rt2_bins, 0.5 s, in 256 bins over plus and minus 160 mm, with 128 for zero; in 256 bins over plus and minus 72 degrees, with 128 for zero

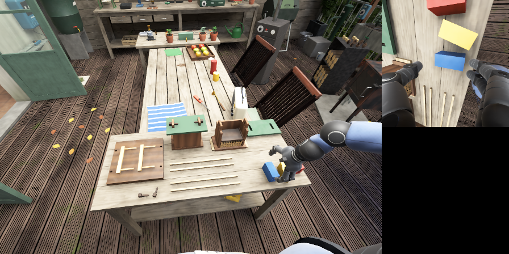R 516 -494 104, 30 1 -95, -95 -4 -30, 106, tips 0 -65 176, 15 64 178, -15 64 178. Base. Camera 133 -19 863, 68 -7 -73, -11 -99 -1

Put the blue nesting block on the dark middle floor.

0 129 128 98 128 128 128 76 128 128 128 128 128 128 128 128 128 128 128 128
